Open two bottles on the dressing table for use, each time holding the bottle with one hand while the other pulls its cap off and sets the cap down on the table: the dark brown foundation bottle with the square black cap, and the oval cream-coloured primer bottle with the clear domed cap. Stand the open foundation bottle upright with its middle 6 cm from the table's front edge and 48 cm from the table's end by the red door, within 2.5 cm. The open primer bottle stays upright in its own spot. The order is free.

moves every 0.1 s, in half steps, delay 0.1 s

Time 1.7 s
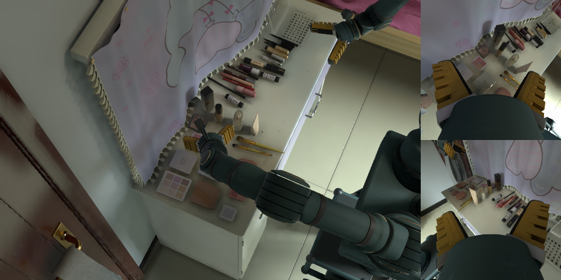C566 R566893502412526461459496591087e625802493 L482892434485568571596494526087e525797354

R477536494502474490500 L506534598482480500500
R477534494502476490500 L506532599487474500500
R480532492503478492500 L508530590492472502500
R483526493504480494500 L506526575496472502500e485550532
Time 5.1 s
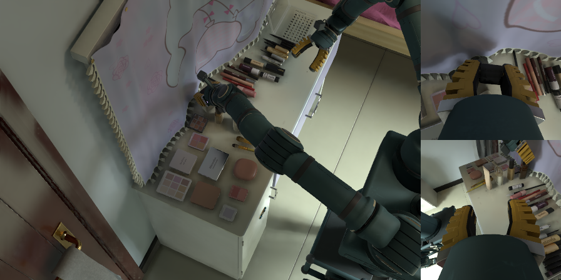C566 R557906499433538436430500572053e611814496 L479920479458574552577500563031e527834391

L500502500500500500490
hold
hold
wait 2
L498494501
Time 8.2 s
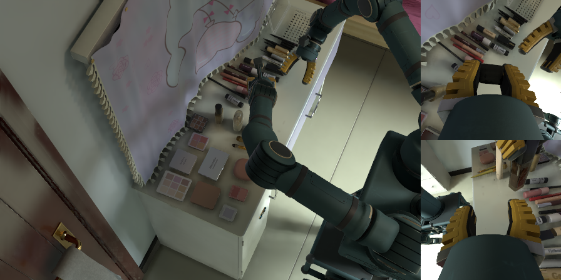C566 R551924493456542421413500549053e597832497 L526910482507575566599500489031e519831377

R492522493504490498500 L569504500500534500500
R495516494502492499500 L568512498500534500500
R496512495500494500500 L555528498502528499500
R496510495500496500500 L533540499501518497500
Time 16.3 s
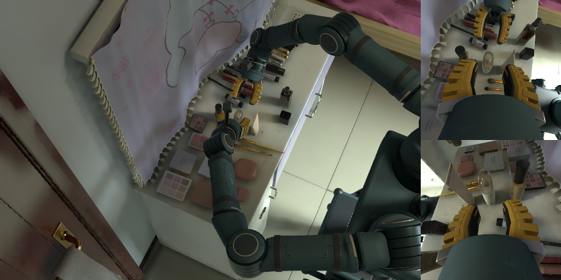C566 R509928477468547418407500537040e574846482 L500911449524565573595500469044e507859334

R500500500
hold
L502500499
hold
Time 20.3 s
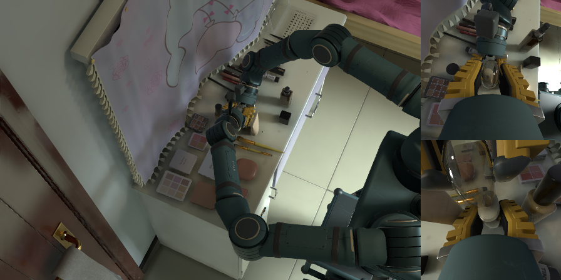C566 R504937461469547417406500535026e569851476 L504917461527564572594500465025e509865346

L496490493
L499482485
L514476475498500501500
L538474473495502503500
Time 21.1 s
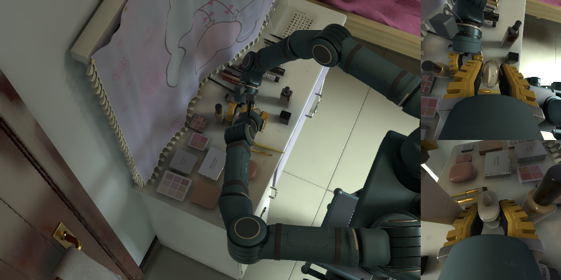C566 R504937461469547417406500535026e569851476 L523911454527569567592500462025e507848342

L581542492492506502500
L555570493
L530588497498500501500
L514588497
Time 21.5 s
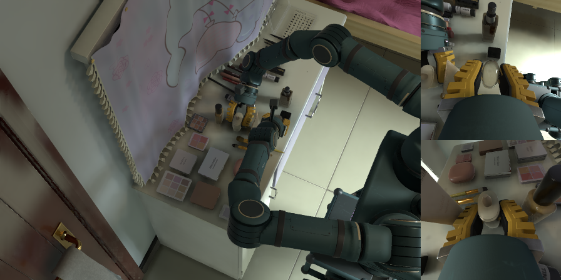C566 R504937461469547417406500535026e569851476 L536925452528572564591500460025e508845351

L504574500
L502558499
L498538501
R500504500501500502518 L500526500500500500524
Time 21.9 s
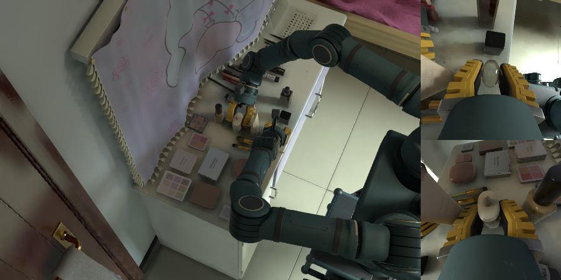C566 R504937461469547417406500535026e569851476 L537938452528572564592500460025e509853354

L497514499
R500504500500500500500
hold
hold
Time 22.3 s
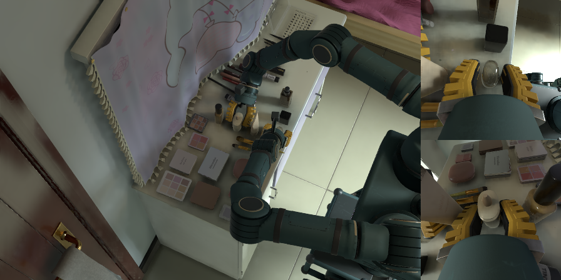C566 R504938461469547417406500535040e569851476 L536939452528572564592500460046e509855354

hold
hold
hold
hold
R503494510 L498490496
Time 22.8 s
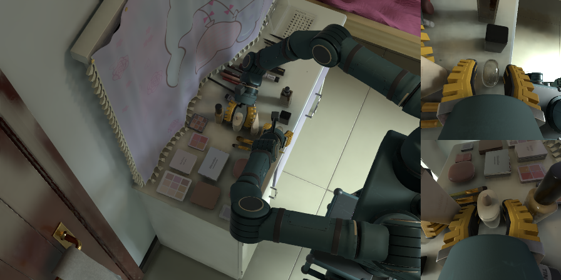C566 R504938461469547417406500535039e569851476 L536939452528572564592500460045e509854354

R508488521 L496478493
R514478538 L495462485
R519470548 L494450478
R524456557502504499500 L492438470
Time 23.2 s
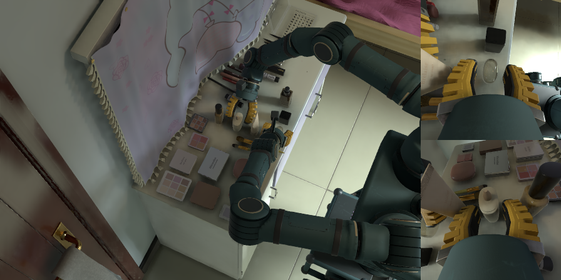C566 R506934467469547417406500535039e571848479 L536933450528572564592500460045e508848350

R527444556505510497500 L495432462
R528428548509520496500 L496428455
R531416540511526495500 L499428452
R533412540511528495500 L501428453
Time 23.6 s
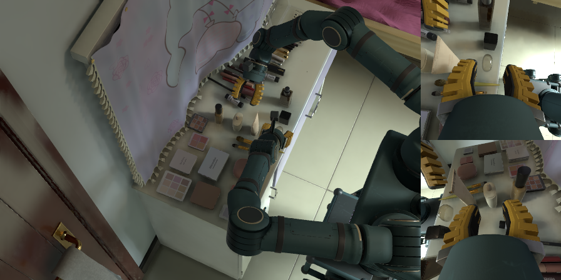C566 R512921478462551423411500545039e579830484 L534919441528572564592500460045e507837338

R530414539510528493540e543394492 L502432454500502500540
R528420535510526493540 L500438460500502500540
R523430529508522494540 L500446464500500500540
R518446522506518495540 L500460473500500500540
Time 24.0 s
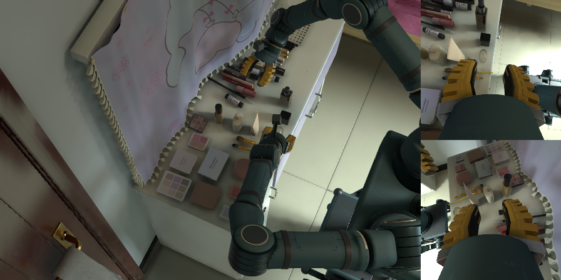C566 R518903486450559437421500562039e588809482 L534904432528572564591500460049e510829326

R512470514503510496540 L501476484499500498529
R504486507501504497535 L499488494
L499498498
R500500500500500500500
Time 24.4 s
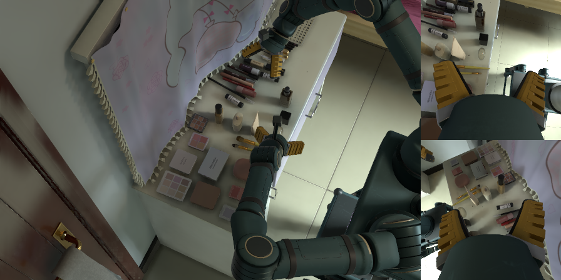C566 R521897489447562441426500567080e590804481 L534899428528572563592500460086e510827322

hold
hold
hold
hold
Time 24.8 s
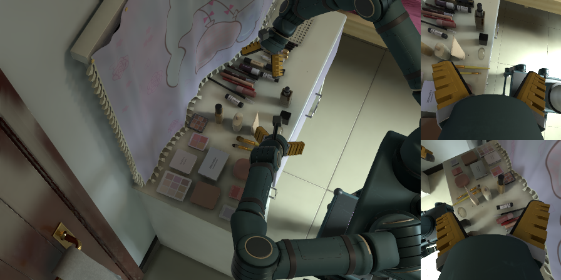C566 R521897489447562442426500567087e590804481 L534900428528572563592500460087e510827322

hold
hold
hold
hold
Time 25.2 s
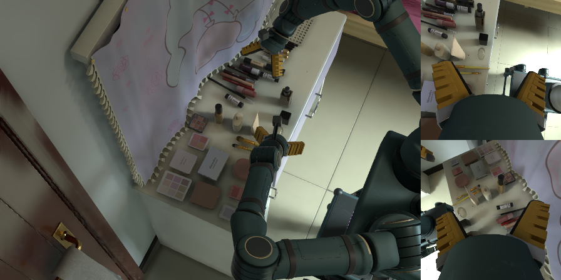C566 R521897489447561441426500567087e590804481 L534900428528572563592500460087e510827322

hold
hold
hold
hold
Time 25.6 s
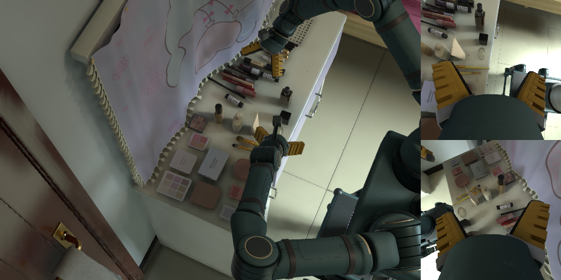C566 R521897489447561441426500567087e590804481 L534900428528572563592500460087e510827322

done
